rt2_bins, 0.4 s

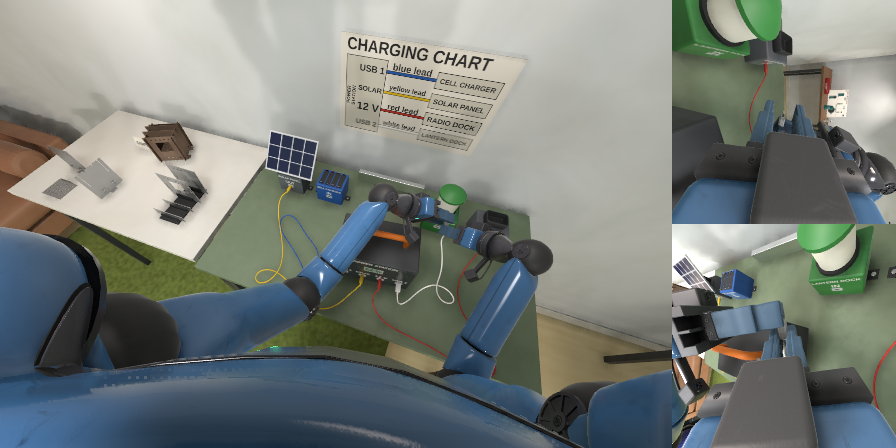R 514 -241 213, 60 47 -65, 17 -87 -47, 11. L 546 -233 226, 17 -87 -47, -29 -50 81, 28. Base. Camera 99 12 829, 53 9 -84, 17 -99 0

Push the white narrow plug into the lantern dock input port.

0 128 128 128 128 128 128 255 125 140 134 128 128 128 178 128 128 128
